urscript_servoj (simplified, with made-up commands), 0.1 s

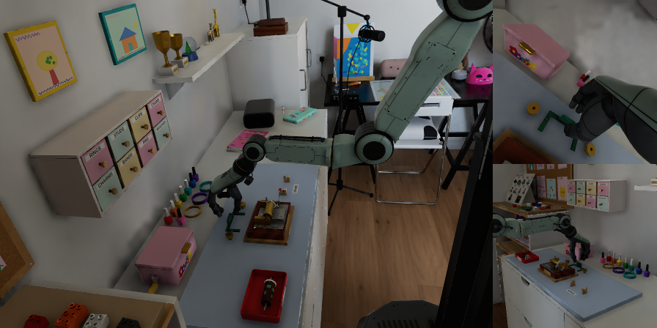R joints 12 20 73 3 -56 -5, 705 -106 921, -1 0 -100, 99 -14 -1, 35, tips 19 29 149, 31 84 150, 8 83 149, -13 49 79. Torso joints 831. Camera 500 873 1658, 11 -86 -49, -99 -5 -12
servoj([0.2107, 0.3437, 1.2687, 0.0488, -0.9807, -0.0890])
rq_move(177)
set_thumb([0.019, 0.029, 0.149])
set_index([0.031, 0.084, 0.150])
set_middle([0.008, 0.083, 0.149])
set_ring([-0.013, 0.049, 0.079])
set_torso([0.831])

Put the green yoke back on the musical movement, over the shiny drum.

servoj([0.2096, 0.3393, 1.2677, 0.0469, -0.9677, -0.0868])
rq_move(178)
set_thumb([0.020, 0.029, 0.149])
